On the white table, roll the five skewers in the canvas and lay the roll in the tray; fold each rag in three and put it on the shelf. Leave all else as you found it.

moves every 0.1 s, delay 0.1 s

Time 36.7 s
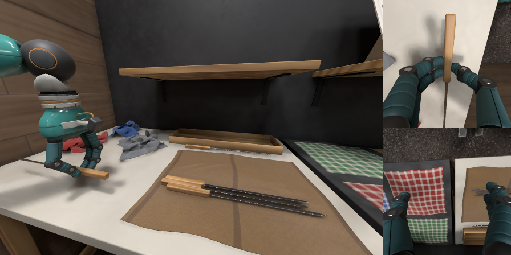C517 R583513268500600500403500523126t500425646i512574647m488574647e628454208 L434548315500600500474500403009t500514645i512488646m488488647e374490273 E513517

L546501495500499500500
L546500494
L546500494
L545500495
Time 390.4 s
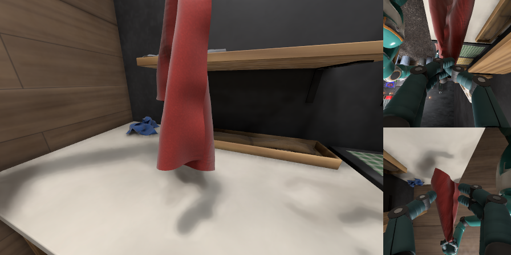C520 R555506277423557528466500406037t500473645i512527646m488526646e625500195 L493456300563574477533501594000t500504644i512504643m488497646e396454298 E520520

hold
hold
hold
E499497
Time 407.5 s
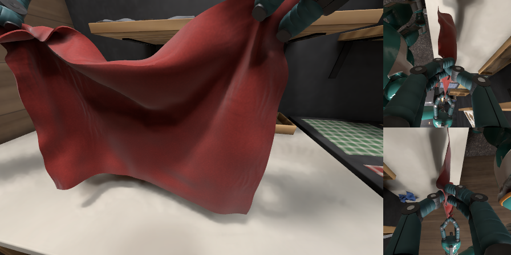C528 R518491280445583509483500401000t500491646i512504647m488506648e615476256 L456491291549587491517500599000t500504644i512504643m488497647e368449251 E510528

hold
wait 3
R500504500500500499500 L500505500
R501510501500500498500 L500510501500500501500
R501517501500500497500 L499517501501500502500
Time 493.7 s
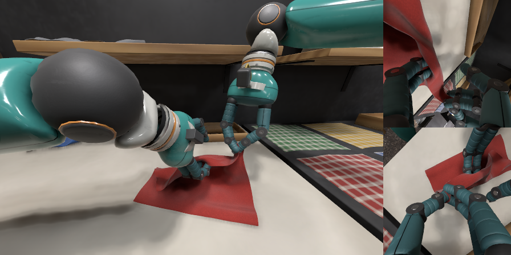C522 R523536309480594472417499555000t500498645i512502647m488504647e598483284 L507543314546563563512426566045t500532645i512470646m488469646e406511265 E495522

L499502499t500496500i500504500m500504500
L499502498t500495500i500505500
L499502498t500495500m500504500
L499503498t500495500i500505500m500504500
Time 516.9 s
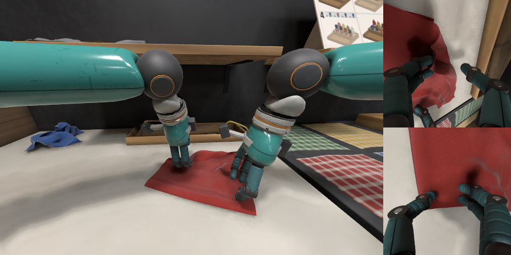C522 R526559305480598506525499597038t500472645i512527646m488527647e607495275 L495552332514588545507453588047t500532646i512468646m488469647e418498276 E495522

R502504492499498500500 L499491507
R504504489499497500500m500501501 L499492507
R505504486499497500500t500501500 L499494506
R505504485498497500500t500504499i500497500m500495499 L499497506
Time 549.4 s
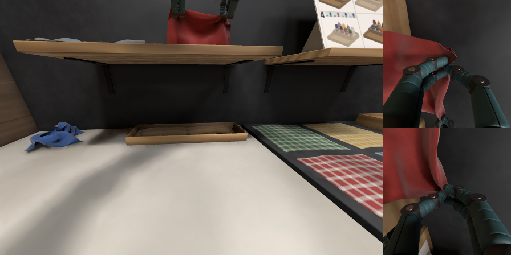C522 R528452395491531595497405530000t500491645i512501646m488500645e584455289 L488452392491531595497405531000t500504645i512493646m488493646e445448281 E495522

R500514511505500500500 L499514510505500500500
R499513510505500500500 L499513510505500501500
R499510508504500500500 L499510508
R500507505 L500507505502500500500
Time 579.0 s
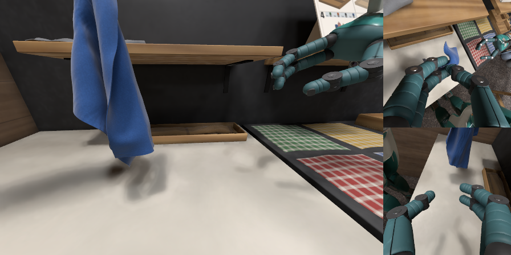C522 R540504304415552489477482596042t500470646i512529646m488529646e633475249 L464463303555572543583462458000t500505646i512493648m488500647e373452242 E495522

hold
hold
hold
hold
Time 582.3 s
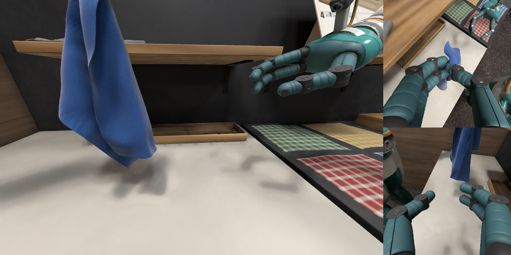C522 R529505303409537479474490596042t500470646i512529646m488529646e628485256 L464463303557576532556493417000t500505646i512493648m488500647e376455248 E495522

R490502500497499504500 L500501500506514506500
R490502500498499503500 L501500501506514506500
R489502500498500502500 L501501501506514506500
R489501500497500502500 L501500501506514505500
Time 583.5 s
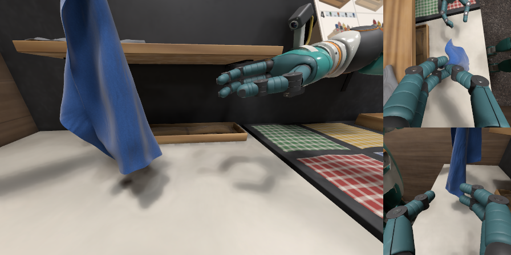C522 R515506303406524475474499596042t500470646i512529646m488529646e620497262 L465464303553583518492526404000t500505646i512493648m488500647e383457257 E495522

R492501500498500502500 L501500500505510504500
R495501500 L501500501503507503500
L500500500
hold
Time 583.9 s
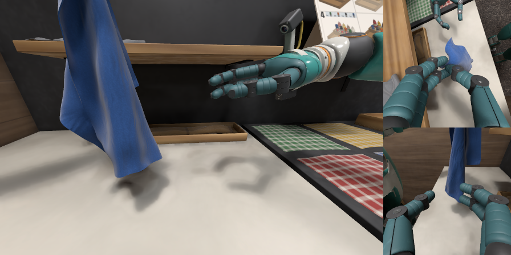C522 R512506303406521474474500596042t500470646i512529646m488529646e619498263 L465464303551584516480530407000t500505646i512493648m488500647e384457258 E495522

hold
hold
hold
hold
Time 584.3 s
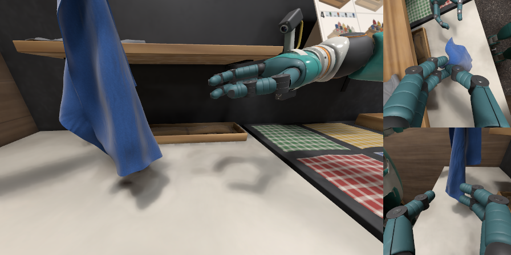C522 R512506303406521474474500596042t500470646i512529646m488529646e619498263 L465464303551584516480530407000t500505646i512493648m488500647e384457258 E495522

hold
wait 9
L500500500502503501500
L500500500503506502500
L500500500505509503500
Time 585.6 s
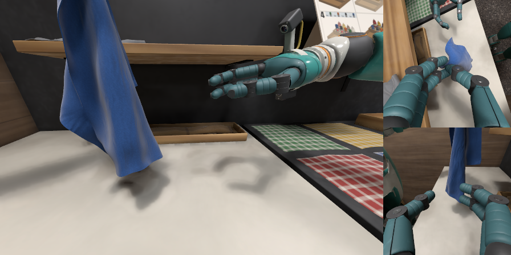C522 R512506303406521474474500596042t500470646i512529646m488529646e619498263 L465464303551585516475532409000t500505646i512493648m488500647e384457259 E495522

L501500500507512505500
L501500500508513506500
L500499500508513505500
L500499500508514505500
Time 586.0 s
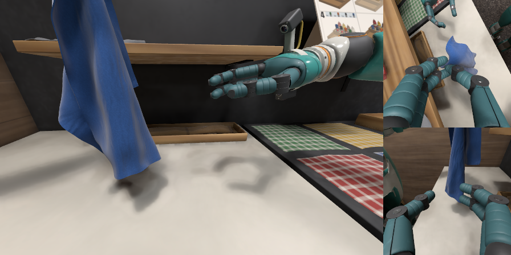C522 R512506303406521474474500596042t500470646i512529646m488529646e619498263 L465464303548586516459539418000t500505646i512493648m488500647e386457260 E495522

L500500500508514505500
L501500500509514506500
L500500500509514506500
L500500500508513505500
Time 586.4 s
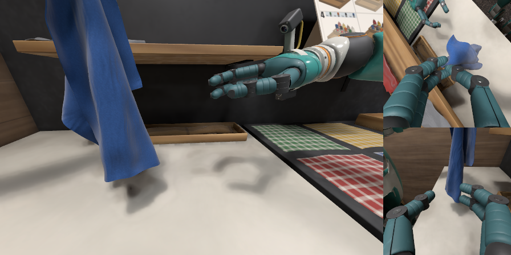C522 R512506303406521474474500596042t500470646i512529646m488529646e619498263 L465464303544588518439544434000t500505646i512493648m488500647e387457262 E495522

L500500500508513505500
L500500500508514505500
L501500500507514505500
L501500500507514505500
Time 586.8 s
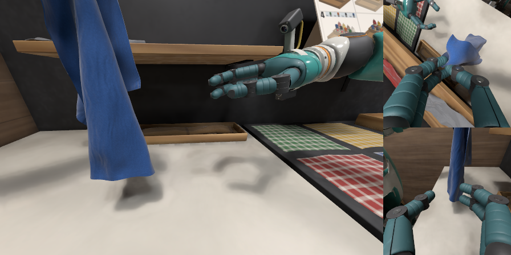C522 R512506303406521474474500596042t500470646i512529646m488529646e619498263 L465464303542589519422546457000t500505646i512493648m488500647e388457263 E495522

L500500500507514505500
L500500500507514505500
L500500500507515505500
L500500500507515505500
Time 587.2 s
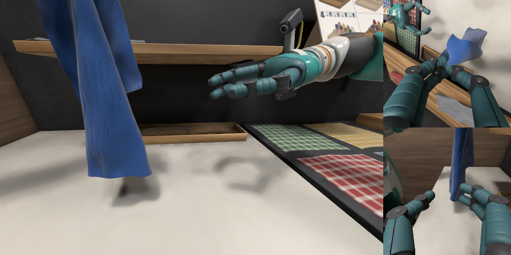C522 R512506303406521474474500596042t500470646i512529646m488529646e619498263 L465464303540590520413544477000t500505646i512493648m488500647e390458264 E495522

L500500500507514505500
L500500499507514506500
L500500499507514505500
L501500500507514505500e501497500
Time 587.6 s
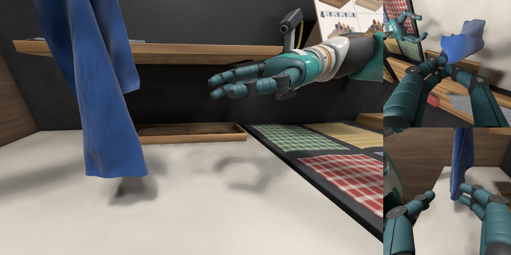C522 R512506303406521474474500596042t500470646i512529646m488529646e619498263 L465464303537590521407537505000t500505646i512493648m488500647e391458265 E495522

L500500500506514505500e499493498
L500499500505511504500e497492496
L500500500503507502500
L500499500502503501500
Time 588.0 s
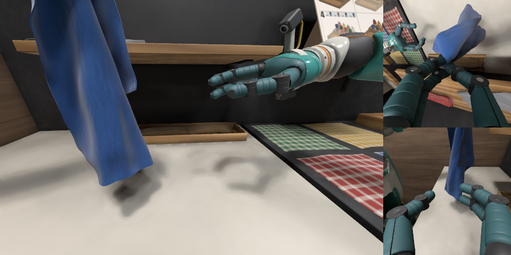C522 R512506303406521474474500596042t500470646i512529646m488529646e619498263 L465464303535591522407531522000t500505646i512493648m488500647e390455264 E495522

hold
L500500500500500500500
hold
hold
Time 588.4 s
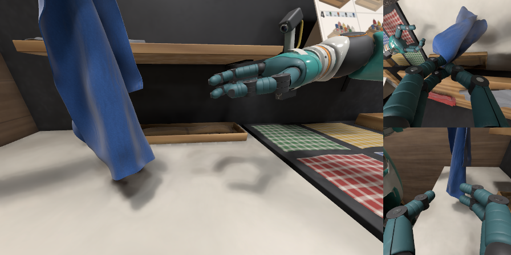C522 R512506303406521474474500596042t500470646i512529646m488529646e619498263 L465464303535591523408530524000t500505646i512493648m488500647e390455264 E495522

hold
hold
hold
hold
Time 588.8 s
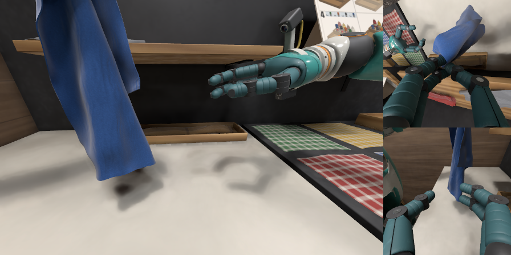C522 R512506303406521474474500596042t500470646i512529646m488529646e619498263 L465464303535591522408530524000t500505646i512493648m488500647e390455264 E495522

hold
hold
hold
hold
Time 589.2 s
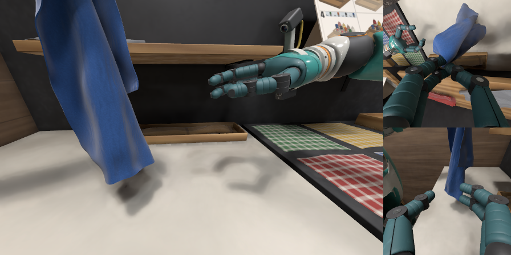C522 R512506303406521474474500596042t500470646i512529646m488529646e619498263 L465464303535591522408530524000t500505646i512493648m488500647e390455264 E495522

hold
hold
hold
hold
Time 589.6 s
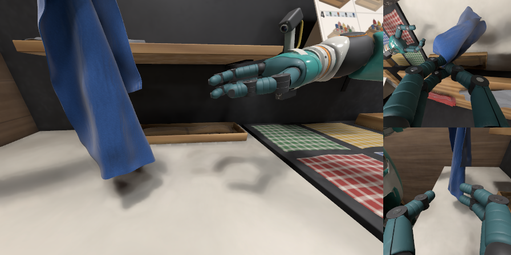C522 R512506303406521474474500596042t500470646i512529646m488529646e619498263 L465464303535591522408530524000t500505646i512493648m488500647e390455264 E495522

hold
hold
hold
hold
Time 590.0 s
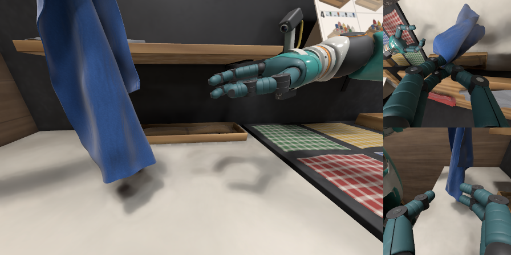C522 R512506303406521474474500596042t500470646i512529646m488529646e619498263 L465464303535591522408530524000t500505646i512493648m488500647e390455264 E495522

hold
hold
hold
hold
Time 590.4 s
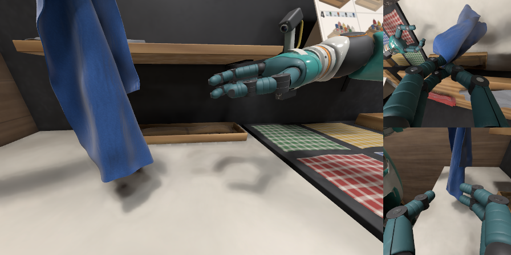C522 R512506303406521474474500596042t500470646i512529646m488529646e619498263 L465464303535591522408530524000t500505646i512493648m488500647e390455264 E495522

hold
hold
hold
hold
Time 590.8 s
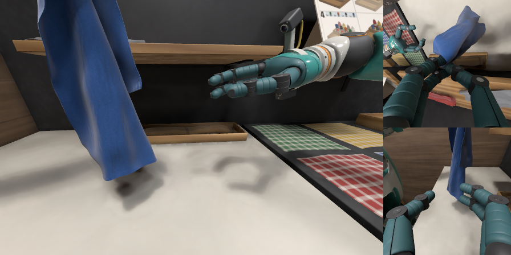C522 R512506303406521474474500596042t500470646i512529646m488529646e619498263 L465464303535591522408530524000t500505646i512493648m488500647e390455264 E495522

hold
hold
hold
hold
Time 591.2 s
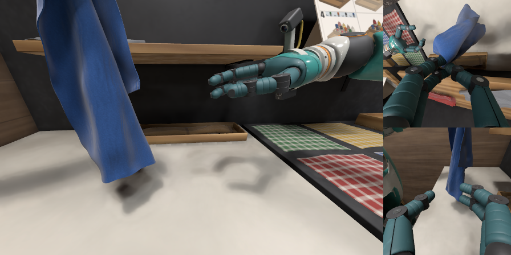C522 R512506303406521474474500596042t500470646i512529646m488529646e619498263 L465464303535591522408530524000t500505646i512493648m488500647e390455264 E495522

hold
hold
hold
hold
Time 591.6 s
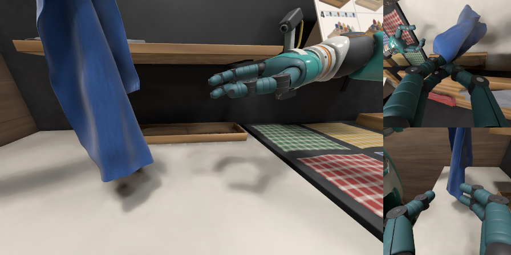C522 R512506303406521474474500596042t500470646i512529646m488529646e619498263 L465464303535591522408530524000t500505646i512493648m488500647e390455264 E495522

hold
hold
hold
hold
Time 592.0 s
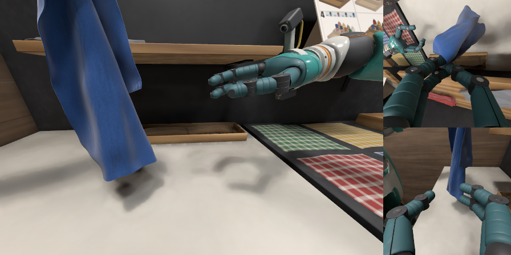C522 R512506303406521474474500596042t500470646i512529646m488529646e619498263 L465464303535591522408530524000t500505646i512493648m488500647e390455264 E495522

hold
hold
hold
hold
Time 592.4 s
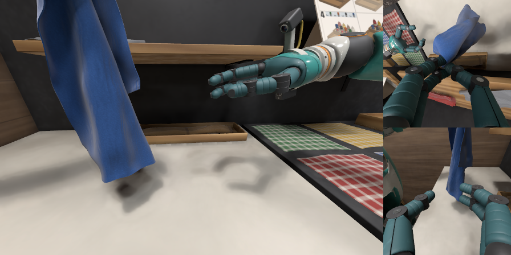C522 R512506303406521474474500596042t500470646i512529646m488529646e619498263 L465464303535591522408530524000t500505646i512493648m488500647e390455264 E495522

hold
hold
R497499499499503500500t500503500i500497500m500497500
R493499498500506500500t500504499i500498500m500498500
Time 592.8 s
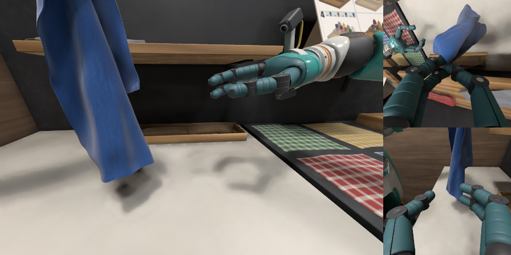C522 R511506302405521477477500597040t500471645i512528646m488528646e619498263 L465464303535591522408530524000t500505646i512493648m488500647e390455264 E495522

R488498497500511500500t500512497i500492498m500492498
R484498495500515500500t500503500i500498500m500498500
R482498494500516500500t500508498i500493499m500493499
R482497495500516500500t500495501i500502501m500502501
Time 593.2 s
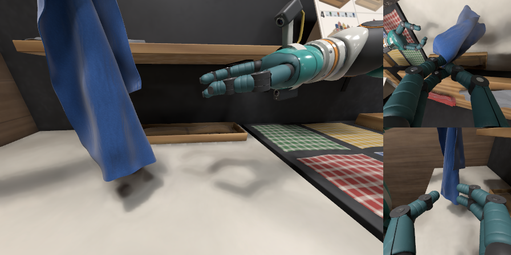C522 R504505301402522498498500600027t500479644i512523646m488523646e623496260 L465464303535591522408530524000t500505646i512493648m488500647e390455264 E495522

R481497496500517500500t500495501
R482497496500517500500
R483496497500513501500
R487496499500509501500
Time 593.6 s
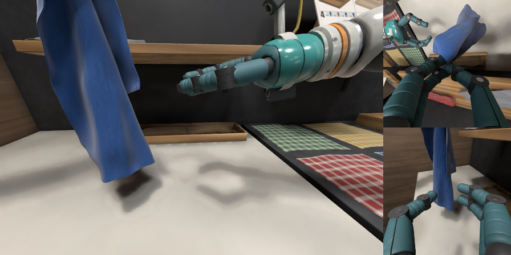C522 R497504300404521517518500598035t500473645i512526646m488525646e623480264 L465464303535591522408530524000t500505646i512493648m488500647e390455264 E495522

R488496500500508501500e483445520
R489497502500509501500e478449520
R484498504500512500500e466452525
R478498507500515499500e456459529
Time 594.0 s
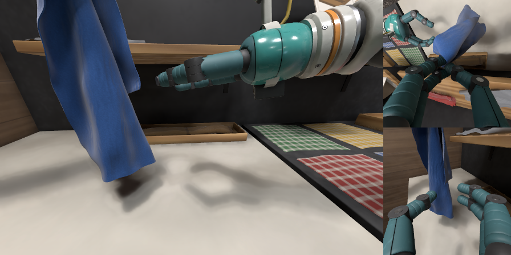C522 R490502301408520533534501594035t500473645i512526646m488526646e613458273 L465464303535591522408530524000t500505646i512493648m488500647e390456264 E495522

R480498507500513499500e460472524
R487501505500509499500e473487515 Le499498498
R494500502500505499500
hold
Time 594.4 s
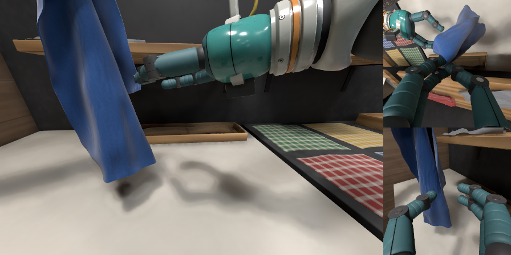C522 R485502303413521544545500589036t500473645i512526646m488526646e601450280 L465464303535591523408530524000t500505646i512493648m488500647e390454263 E495522

hold
hold
R499500500
hold
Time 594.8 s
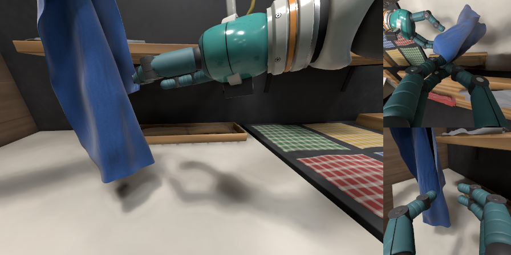C522 R485502303413521544545500589036t500473645i512526646m488526646e600450281 L465465303535591522408530524000t500505646i512493648m488500647e390455263 E495522

hold
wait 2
R498500501
R496500502
R492500504
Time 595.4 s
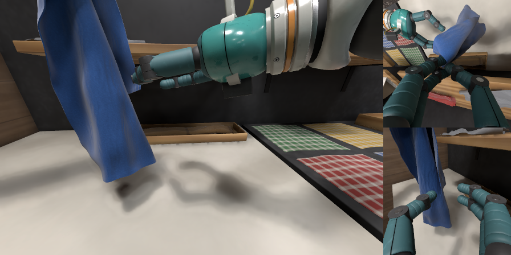C522 R484502303413521544545500589036t500473645i512526646m488526646e599450281 L465464303535591522408530524000t500505646i512493648m488500647e390455263 E495522

R489501506
R488501507
R489500506
R491500505
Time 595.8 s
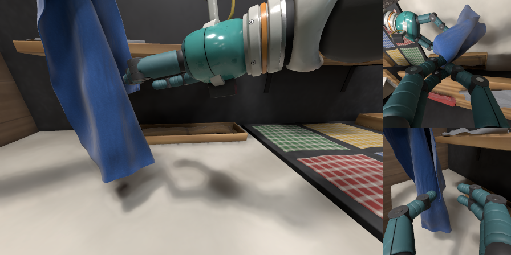C522 R480503306413521544545500589036t500473645i512526646m488526646e594450284 L465464303535591522408530524000t500505646i512493648m488500647e390455263 E495522

R494500503
hold
hold
hold
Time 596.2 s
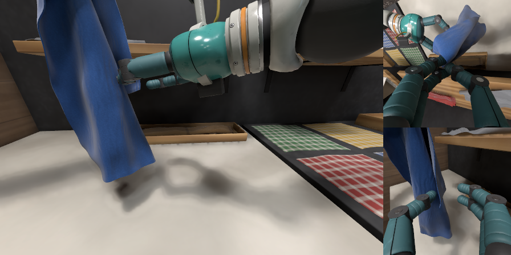C522 R478503307413521544545500589036t500473645i512526646m488526646e593451285 L465464303535591522408530524000t500505646i512493648m488500647e390455263 E495522

hold
Rt500504500i500495500m500496500
hold
Rt500504500m500496500
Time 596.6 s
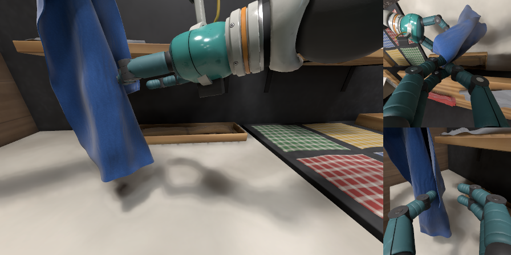C522 R478503307413521544545500589032t500475645i512524646m488524646e593451285 L465464303535591522408530524000t500505646i512493648m488500647e390455263 E495522

Rt500504500i500495500m500496500
Rt500504500i500496500m500496500
Rt500504500i500496500m500496500
Rt500504500i500495500m500496500
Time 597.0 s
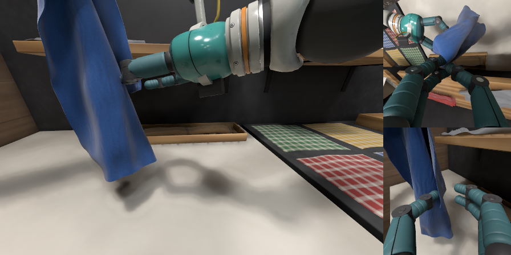C522 R478503307413521544545500589021t500480645i512518646m488519646e593451285 L465464303535591522408530524000t500505646i512493648m488500647e390455263 E495522

Rt500504500m500496500
Rt500504500i500496500m500496500
Rt500504500i500495500m500496500
Rt500504500m500496500
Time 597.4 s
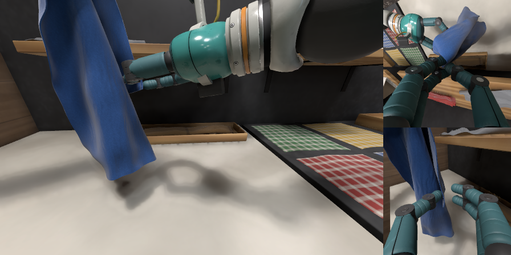C522 R478503307413521544545500589012t500485645i512513646m488515646e593451285 L465464303535591522408530524000t500505646i512493648m488500647e390455263 E495522

Rt500504500i500495500m500496500
Rt500504500i500495500m500496500
Rt500504500i500495500m500496500
Rt500504500i500495500m500496500
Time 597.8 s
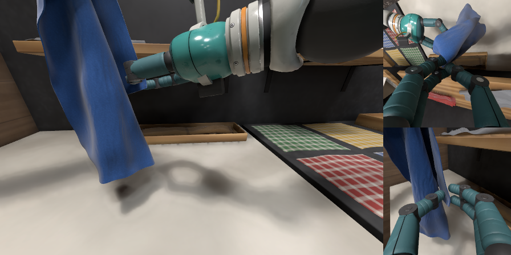C522 R478503307413521544545500589003t500489645i512509647m488511646e593451285 L465464303535591522408530524000t500505646i512493648m488500647e390455263 E495522

Rt500504500i500495500m500496500
Rt500504500i500495500m500496500
Rt500504500i500495500m500495500
Rt500505500m500495500
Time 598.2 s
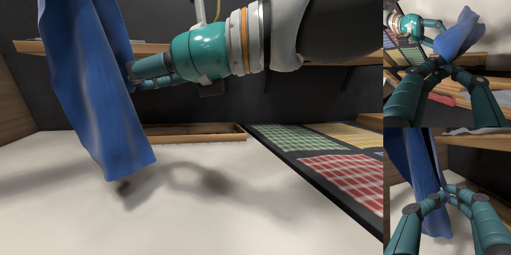C522 R478503307413521544545500589000t500492646i512505648m488506647e593451285 L465464303535591522408530524000t500505646i512493648m488500647e390455263 E495522

Rt500506500i500495499m500495500
Rt500507497i500492497m500495498
Rt500517491i500484493m500487494
Rt500526484i500477488m500480489
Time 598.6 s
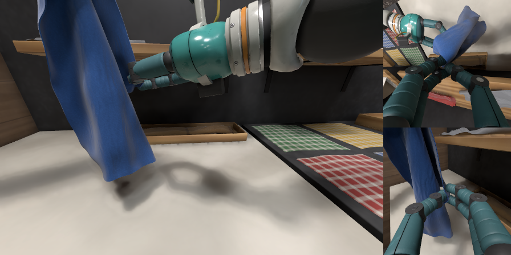C522 R478503307413521544545500589000t500493647i512505649m488504647e593451285 L465464303535591522408530524000t500505646i512493648m488500647e390455263 E495522

Rt500527483i500476487m500479489
Ri500477487
hold
hold
